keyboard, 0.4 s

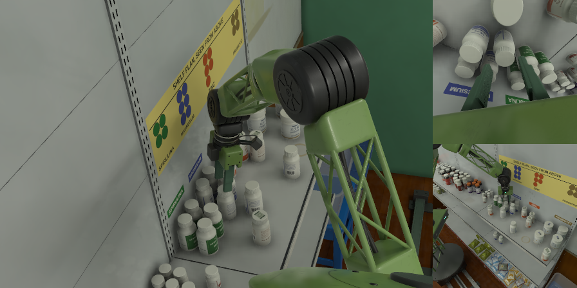R -100 1029 1149, -17 98 -7, 37 0 -93, 48. Base. Camera 1145, -7 61 79, 99 11 0

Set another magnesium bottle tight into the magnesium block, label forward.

> f3 s2 q2
